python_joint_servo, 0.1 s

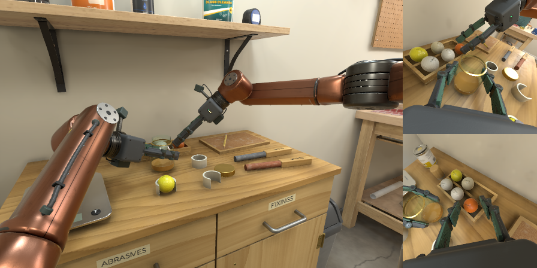R joints 78 27 -62 33 -70 49 -50, 860 -1 56, 40 58 -71, 82 -57 0, 58. L joints 41 29 -15 87 78 -59 140, 766 91 49, 43 -81 -41, -88 -47 0, 67. Torso joints 362. Camera 149 270 303, 86 -42 -29, -44 -90 0
right.servo_j([1.357, 0.466, -1.086, 0.576, -1.228, 0.851, -0.865])
right.gripper.move(0.058)
left.servo_j([0.719, 0.502, -0.257, 1.514, 1.360, -1.033, 2.449])
left.gripper.move(0.067)
torso.move(0.362)

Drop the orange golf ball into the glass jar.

right.servo_j([1.354, 0.457, -1.086, 0.564, -1.227, 0.846, -0.873])
left.servo_j([0.719, 0.502, -0.257, 1.515, 1.361, -1.033, 2.449])
left.gripper.move(0.058)
